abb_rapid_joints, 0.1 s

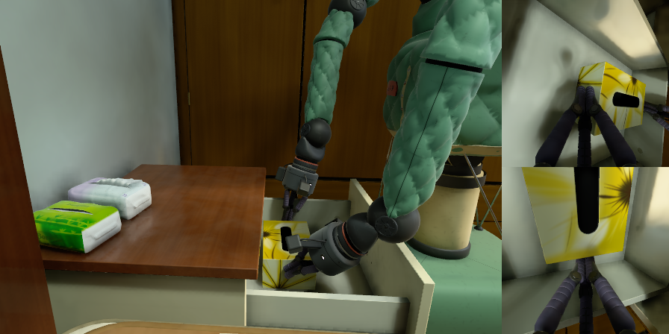R joints -20 88 40 44 74 -15 0, 474 153 331, 28 17 -94, 80 51 33, 2. L joints 55 84 9 70 90 35 86, 471 362 324, 61 -39 -69, 53 -45 72, 2. Torso joints 51. Camera 514 943 713, 6 -96 -28, -100 -7 1
T_ROB_R: MoveAbsJ [-20.3,87.9,39.6,44.4,73.8,-15.3,0.0], vmax, fine, tool0;
T_ROB_R: g_MoveTo 1.9;
T_ROB_L: MoveAbsJ [55.2,83.5,9.3,69.8,89.5,35.2,85.7], vmax, fine, tool0;
T_ROB_L: g_MoveTo 1.9;
Set_torso [51.0];

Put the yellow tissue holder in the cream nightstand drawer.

T_ROB_R: MoveAbsJ [-20.5,81.9,44.1,46.2,71.9,-15.0,2.4], vmax, fine, tool0;
T_ROB_R: g_MoveTo 16.9;
T_ROB_L: MoveAbsJ [55.5,84.2,8.9,69.0,88.2,35.1,87.0], vmax, fine, tool0;
T_ROB_L: g_MoveTo 17.9;
